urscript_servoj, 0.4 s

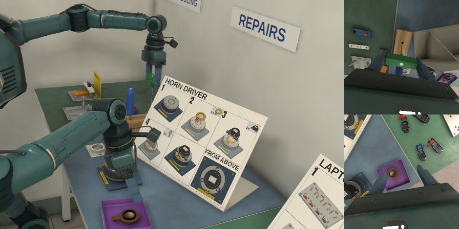R joints 59 72 -58 121 -115 87 54, 442 -335 147, 33 -9 -94, -15 -99 4, 80. L joints 100 30 -96 62 99 -93 -138, 588 217 220, 0 -3 -100, 17 -99 3, 75. Torso joints 385. Base. Camera 293 -1089 707, 25 87 -42, 97 -24 9
servoj([1.0334, 1.2520, -1.0208, 2.1139, -2.0008, 1.5153, 0.9414]) # right
rq_move(69) # right
servoj([1.7455, 0.5233, -1.6681, 1.0907, 1.7361, -1.6186, -2.4072]) # left
rq_move(80) # left
set_torso([0.385])
set_base([0.000, 0.000, 0.0000])

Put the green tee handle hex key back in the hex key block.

servoj([1.6940, 0.5135, -1.6710, 1.0980, 1.7101, -1.5697, -2.3579]) # left
rq_move(103) # left
